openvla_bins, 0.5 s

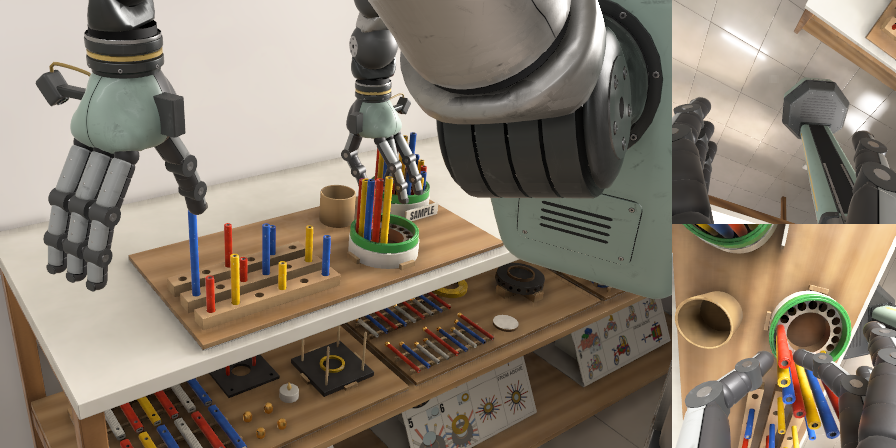R 62 -74 1245, 1 90 43, 80 25 -55, 17, tips 0 -19 144, 23 79 145, 0 16 146, -23 78 145. L -175 4 647, -4 89 46, 51 -38 78, 126, tips 0 76 145, 23 -74 147, 0 -74 147, -23 -74 147. Base. Camera 633, 5 -89 -46

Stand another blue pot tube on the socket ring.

127 98 110 128 128 128 42 128 127 129 128 143 118 128 129 128 128 142 119 128 128 128 128 128 128 255 128 128 128 128 128 128 128 128 128 128 128 128 128 128 128
